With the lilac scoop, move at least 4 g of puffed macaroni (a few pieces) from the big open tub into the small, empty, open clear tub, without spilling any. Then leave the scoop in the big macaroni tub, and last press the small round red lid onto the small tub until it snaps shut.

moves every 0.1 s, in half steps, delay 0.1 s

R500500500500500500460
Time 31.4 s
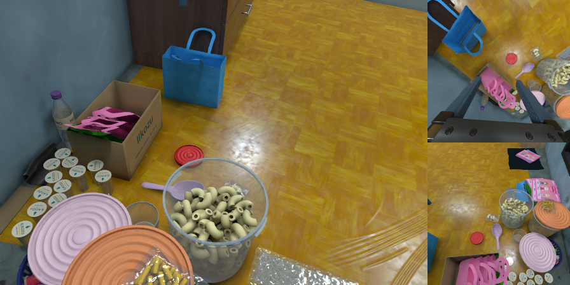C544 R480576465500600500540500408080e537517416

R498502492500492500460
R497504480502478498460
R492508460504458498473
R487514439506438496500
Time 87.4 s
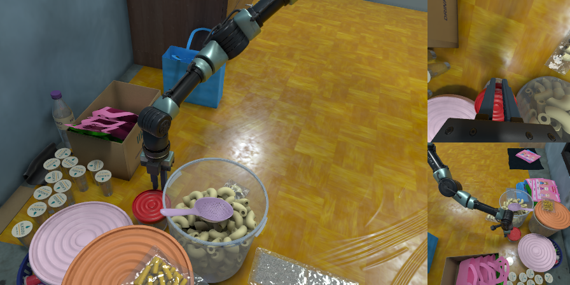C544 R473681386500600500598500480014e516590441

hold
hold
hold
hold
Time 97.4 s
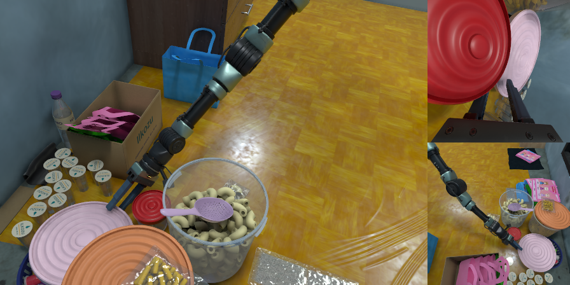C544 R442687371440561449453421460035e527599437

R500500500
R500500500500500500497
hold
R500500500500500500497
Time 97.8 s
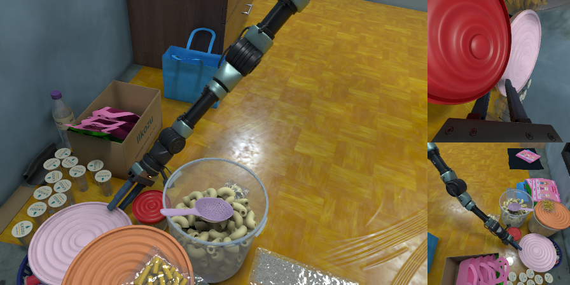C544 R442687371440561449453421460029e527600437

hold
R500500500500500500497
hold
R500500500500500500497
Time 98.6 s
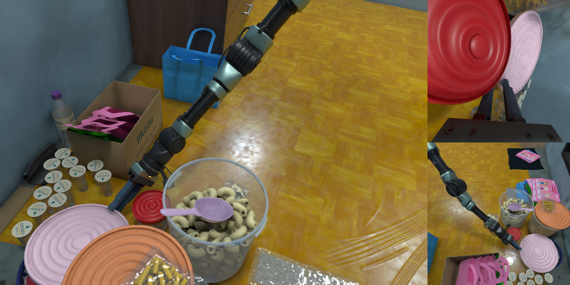C544 R442687371440561449453421460018e527600437

hold
R500500500500500500497
hold
R500500500500500500497
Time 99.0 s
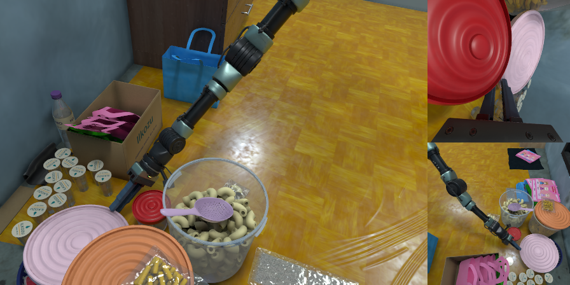C544 R442687371440561449453421460012e527599437

hold
R500500500500500500497
hold
hold
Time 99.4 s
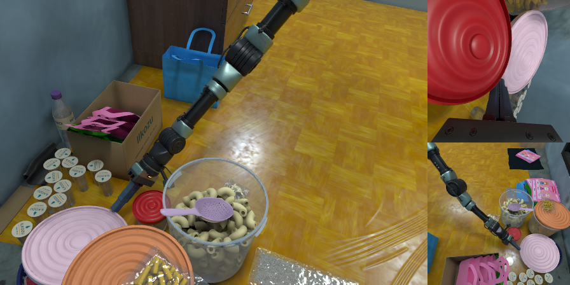C544 R442687371440561449453421460000e527599437

hold
hold
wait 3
R506498500500500498500
R508494504
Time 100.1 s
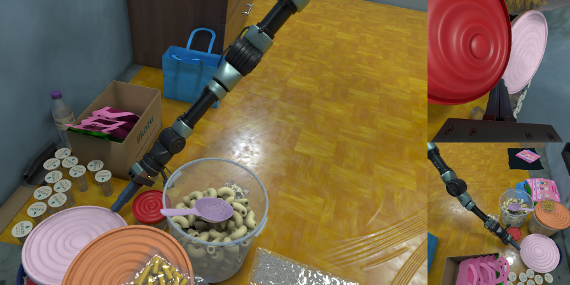C544 R442687371440561449453421460000e527599437

R508492508
R508488510
R510488510
R511486513
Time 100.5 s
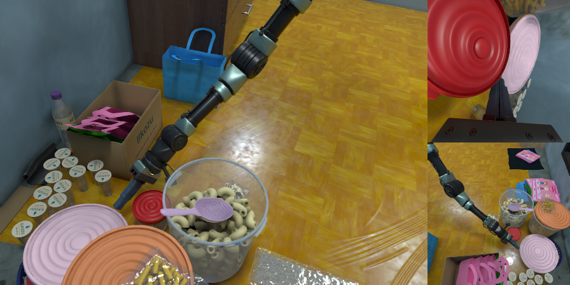C544 R444686372440562449453421460000e532605443

R515482517
R517476521
R517476519
R513480515500500502500
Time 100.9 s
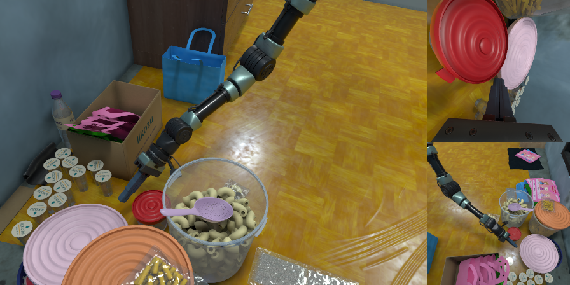C544 R448681376440562449453422460000e541610449

R508488508
R502496502
hold
hold
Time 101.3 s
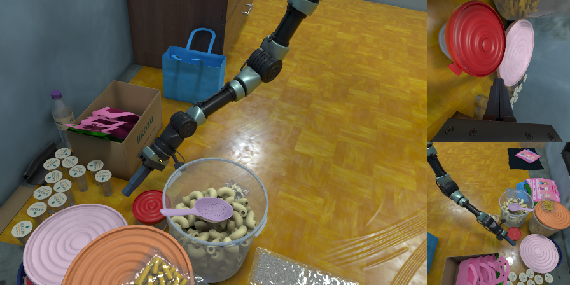C544 R450679378440562449453421460000e545612451

R500500500
hold
hold
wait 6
R510504510494504492530
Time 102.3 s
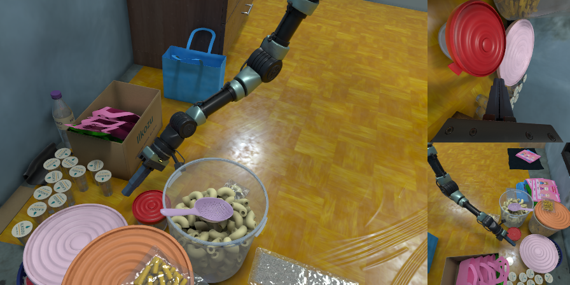C544 R450679378440561449453421460000e545612451

R519506521489506481500
R531510531481510471500
R540512540476512463500
R548514540474514461500
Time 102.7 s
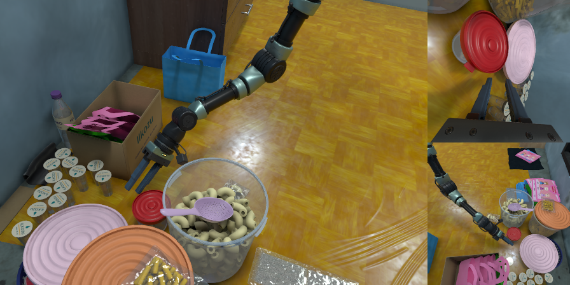C544 R455680384448565445438427472030e549614454

R550514534476512461500
R553518528476512463500
R553520520478512465500
R540522508483508473500
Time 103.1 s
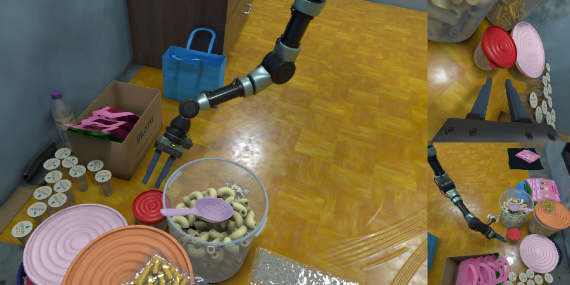C544 R467684391461567437417445492030e557616456

R522524497489506481500
R507526484
R493524472
R487524469500500500500
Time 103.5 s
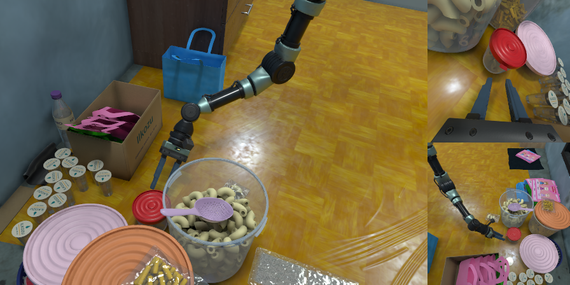C544 R470689389467567433411454499030e557616456

R489522471
R493514476
R497506480
R499502480
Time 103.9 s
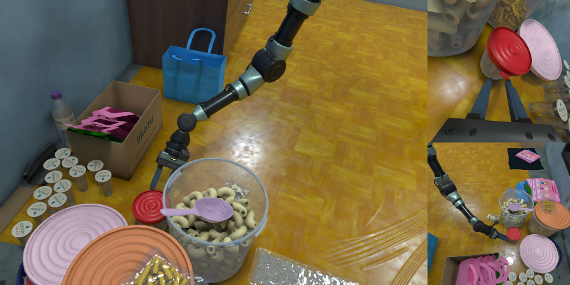C544 R469693383467567433411454499030e549614455

R501502480
R501500482
R501500480
R499500482
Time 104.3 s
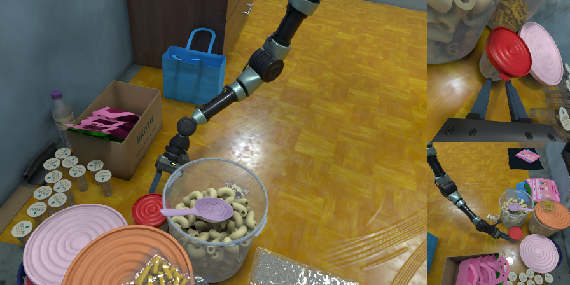C544 R468693379467567433411454499030e547613453

R501500482
R501500482
R501500482
R499500486
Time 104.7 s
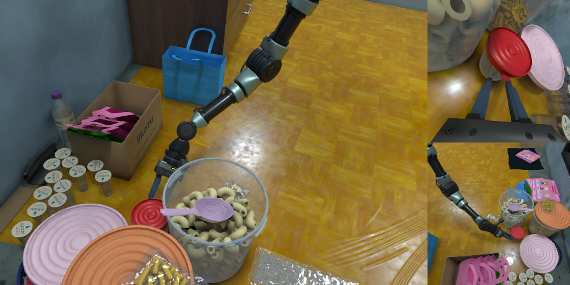C544 R469694374467567433411454499030e545612451

R500500490
R500500494
hold
hold
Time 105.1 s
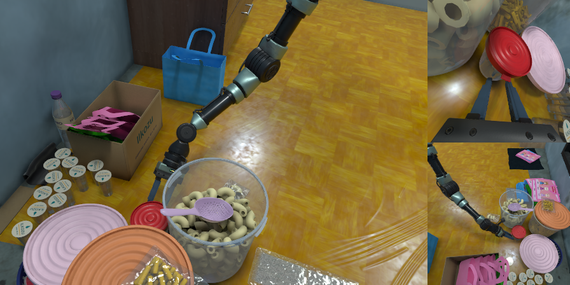C544 R468694372467567433411454499030e543611450

hold
hold
hold
hold
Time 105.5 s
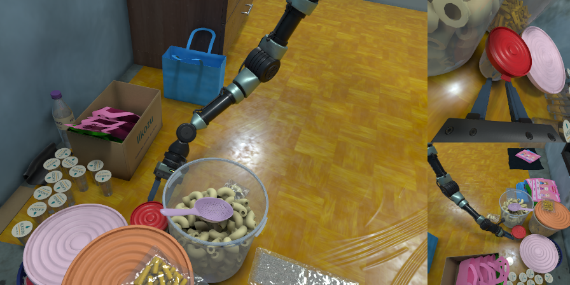C544 R468694372467567433411454499030e543611450

R501494512502498502540
R505490524502496504500
R508486538504494508500
R508480548507490512500
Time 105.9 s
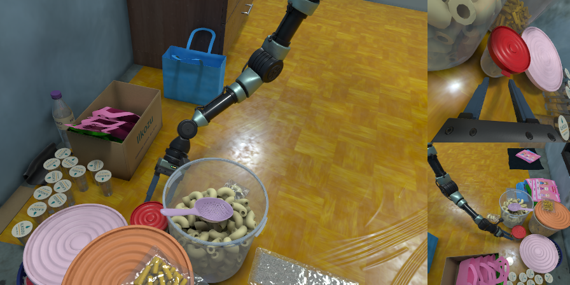C544 R469692376467567433412452496051e546613452

R502476548513480521500
R494476542521470531500
R484476533530458545500
R477474527535448556500
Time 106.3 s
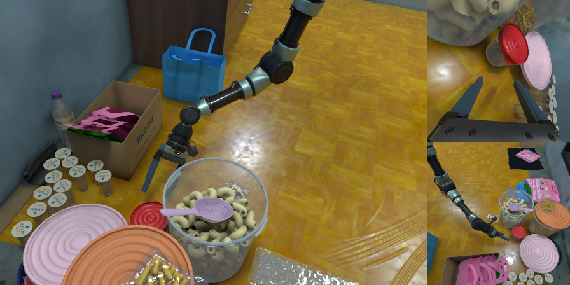C544 R469687386465568436426438474070e555615455

R471474523539444560500
R471474519541444562500
R477476513543442562500
R486482503543440560500
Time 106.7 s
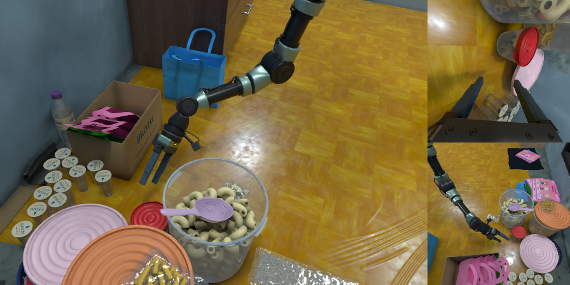C544 R463681391459570441480430431070e556615456

R488486497543442558500
R488486493543442558500
R490488492545440558500
R490486492545440560500
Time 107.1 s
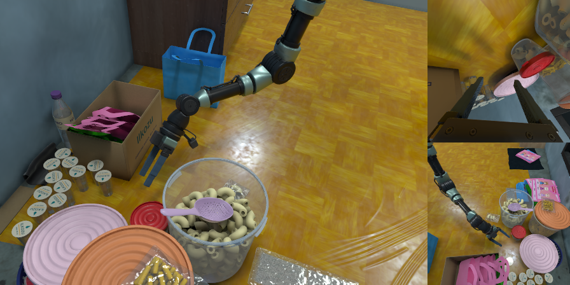C544 R460677390454569445542462417070e557616456

R490486490545442558500
R491488484547444556500
R491488476547444558500
R493488472549444558500
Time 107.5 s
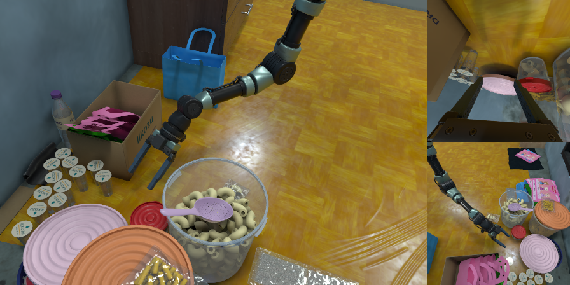C544 R458674387447567447580518442070e557616455

R493488472549444558500
R493488470549446556500
R493490470548448554500
R493494468544452550500e478496505
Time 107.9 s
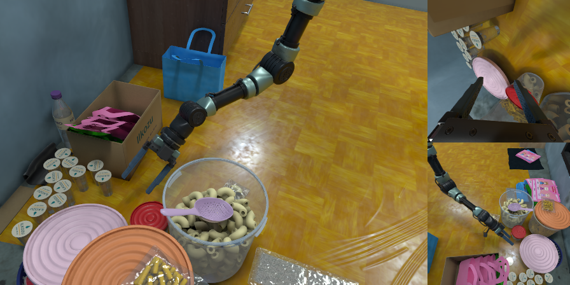C544 R457672380441562448575566494070e555615455

R490508463534464542500
R484518461527474531500
R484524459519482523500
R484524463513488517500
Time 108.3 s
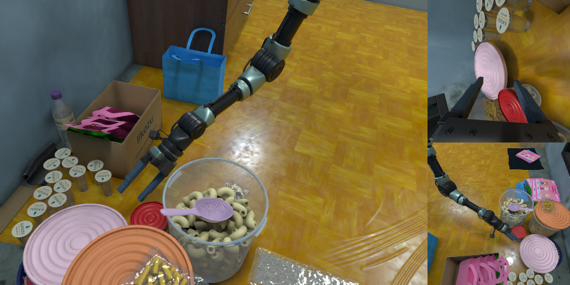C544 R454674372437557447549582530070e548613454

R484524467508492508500
R481520473
R485514481
R491510488
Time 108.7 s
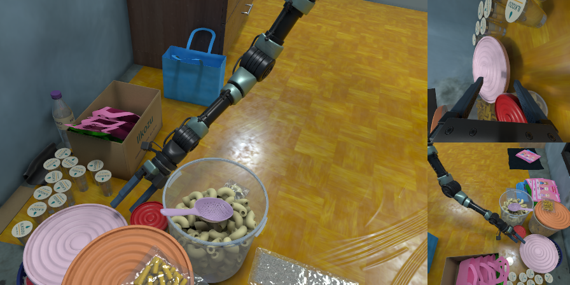C544 R450679365436556447543583536070e539609447

R494506494
R498502498
hold
hold
hold
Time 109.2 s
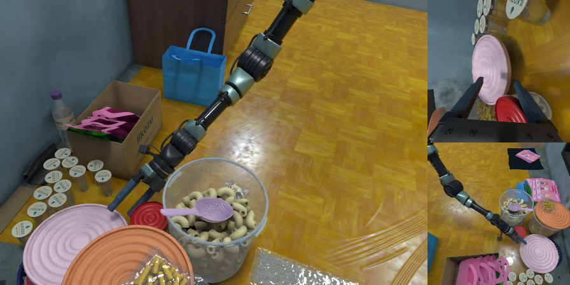C544 R449680364436556447543583536070e537607444

hold
hold
hold
R496504498
R492508494
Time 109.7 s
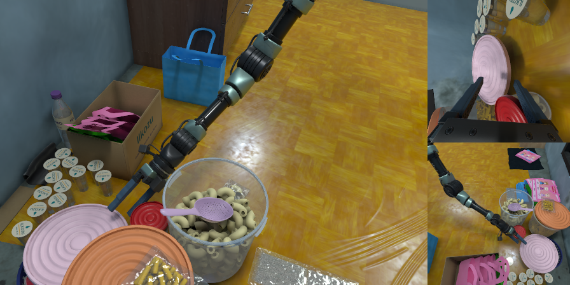C544 R449680364436556447543583536070e537607444

R488508491
R486508491
R486508491500500502500
R490508490
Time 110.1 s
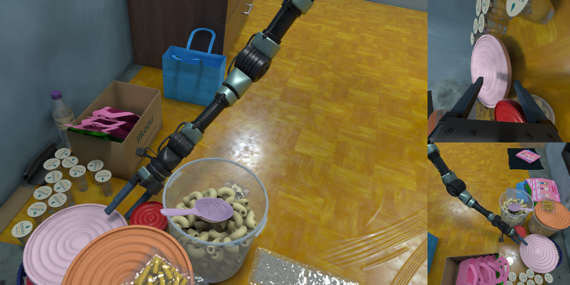C544 R447682363436556447543583536070e534604438

R496506490
R498500494
hold
hold
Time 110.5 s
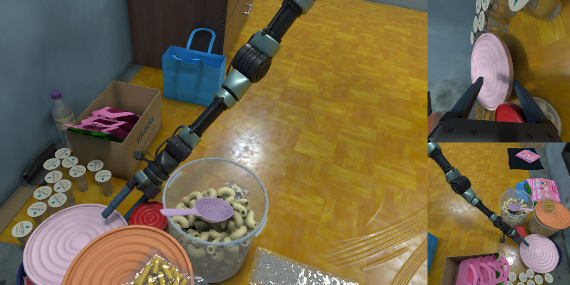C544 R445683361436555447543583536070e532601432

hold
hold
hold
hold
R498498500
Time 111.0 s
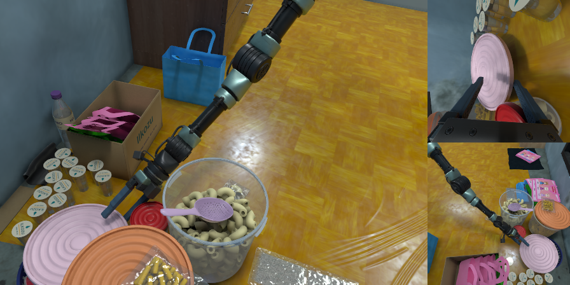C544 R445683361436556447543583536070e532601432

R498494498
R500488496496500504500
R500486500492500508500
R500484502489500512500
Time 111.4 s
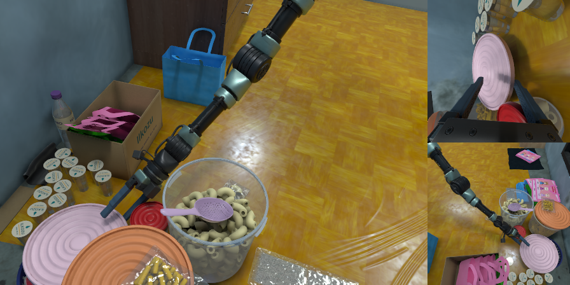C544 R445682360435554446542584534070e533602433

R502482502489500514500
R504484504489500514500
R504482504487500515500
R504482504487500515500
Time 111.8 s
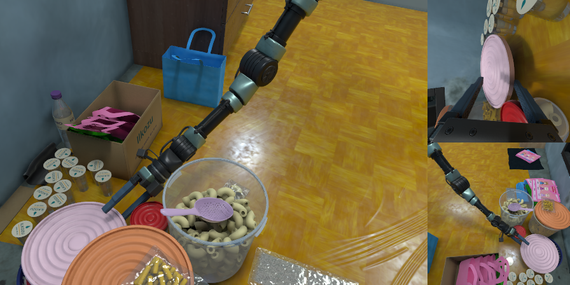C544 R445678361431544442534590528070e538605433

R504484504489502514500
R502486502492502510500
R502490502494500506500
R500494502498500504500
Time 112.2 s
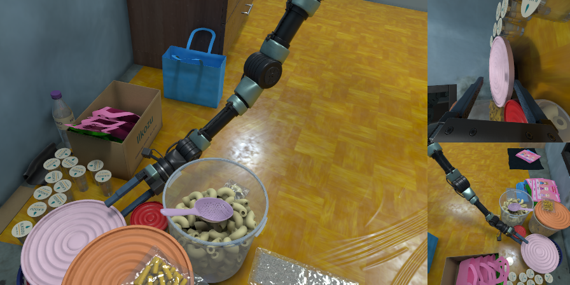C544 R446675362427532440525595521070e540606433

hold
hold
hold
hold
hold
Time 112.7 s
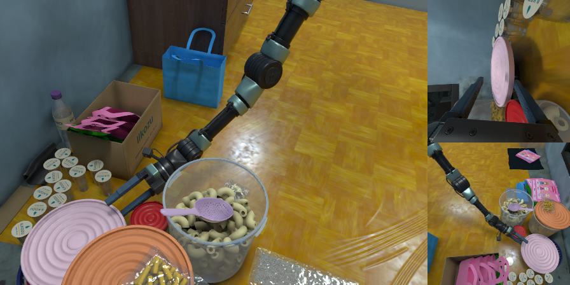C544 R446674362426530440523595519070e541606433

R500500500500500500497
hold
R500500500500500500497
hold
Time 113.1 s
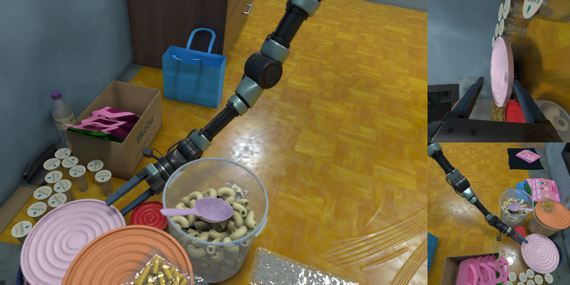C544 R446674362426530440523595519067e541606433

R500500500500500500497
hold
R500500500500500500497
hold
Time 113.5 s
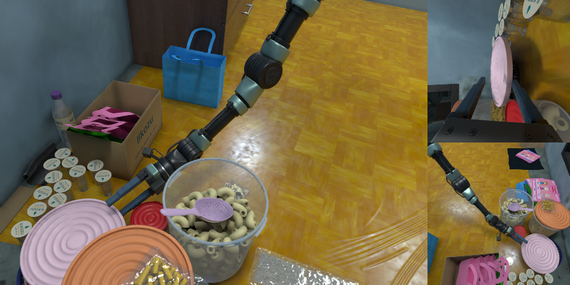C544 R446674362426530440523595519061e541606433

R500500500500500500497
hold
R500500500500500500497
hold
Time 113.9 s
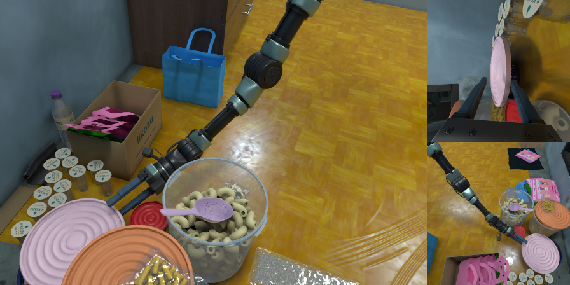C544 R446674362426530440523595519055e541606433

R500498500500500500497
hold
R500500498500500500497
hold
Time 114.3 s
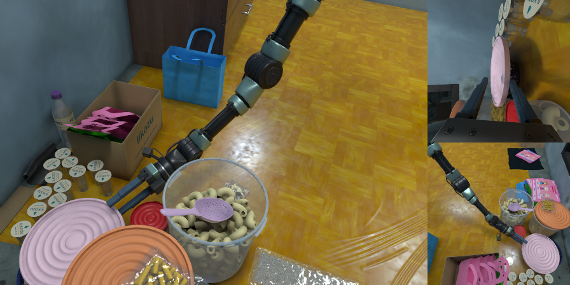C544 R446674362426530440523595519050e541606433

R500500500500500500497
hold
R500500500500500500497
hold
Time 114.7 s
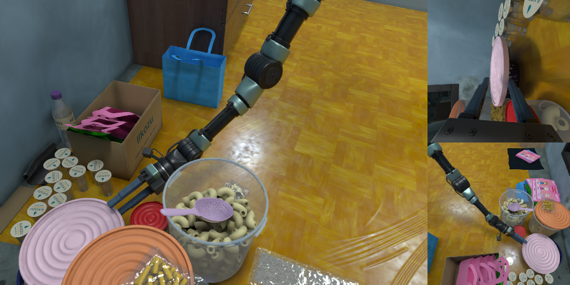C544 R446674362426530440523595519044e541606433

R500500500500500500497
hold
R500500500500500500497
hold
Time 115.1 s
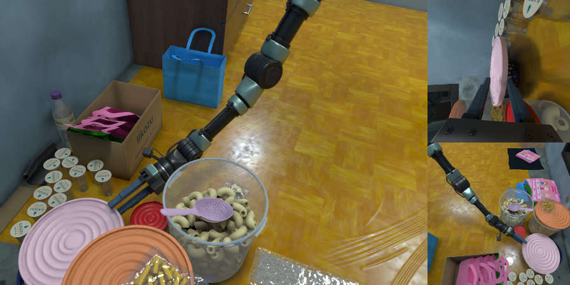C544 R446674362426530440523595519038e541606433

R500500500498500500497
hold
R500500500500500500497
hold
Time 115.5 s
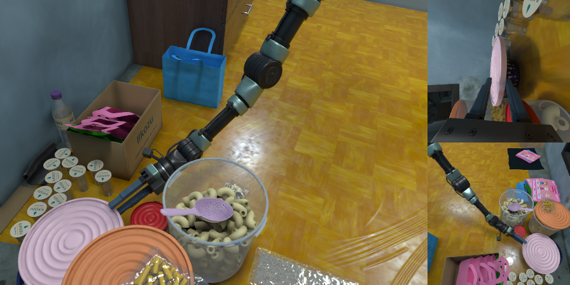C544 R446674362426530439523596518032e541606433

R500500500500500500497
hold
R500500500500500500497
hold
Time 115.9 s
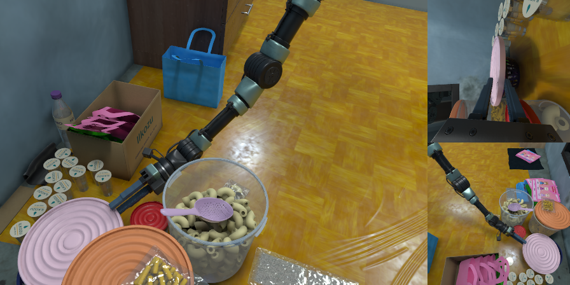C544 R446674362426530439523595519026e541606433

R500500500500500500497
hold
R500498500500500500497
hold
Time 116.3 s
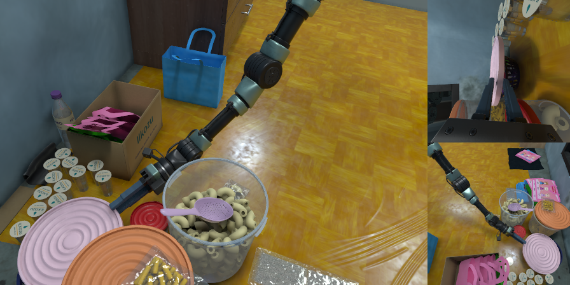C544 R446674362426530439523595519020e541606433

R500500500500500500497
hold
hold
hold
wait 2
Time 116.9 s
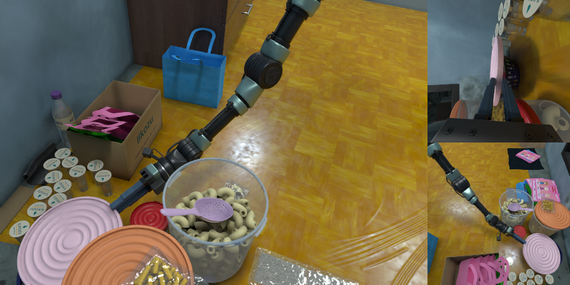C544 R446674362426530439523595519016e541606433

hold
hold
R504500504
R508500506
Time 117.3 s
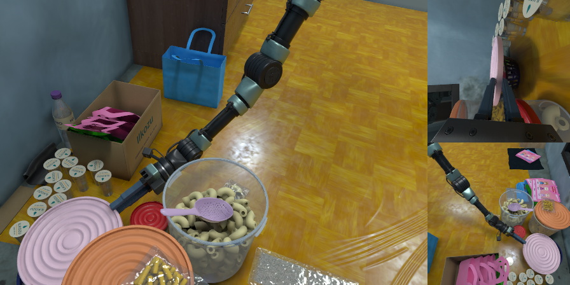C544 R446674362426530439523595518016e541606433

R512502511
R513500513
R515500515
R517498513
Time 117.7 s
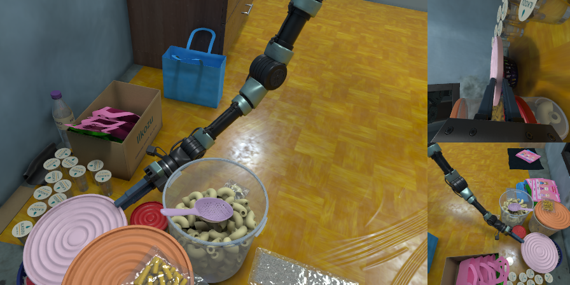C544 R449674364426530439523595519016e545609436

R517500515
R515502513
R512504511
R510504508
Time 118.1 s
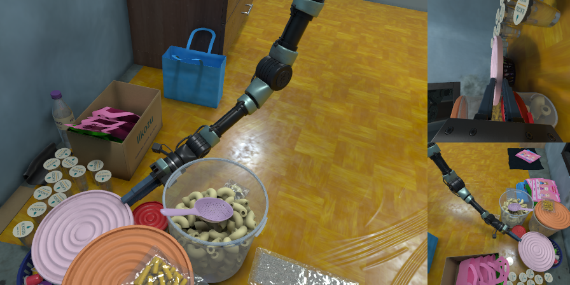C544 R452674367426530440523595519016e550612441

R508506504
R504506502
hold
R500502500
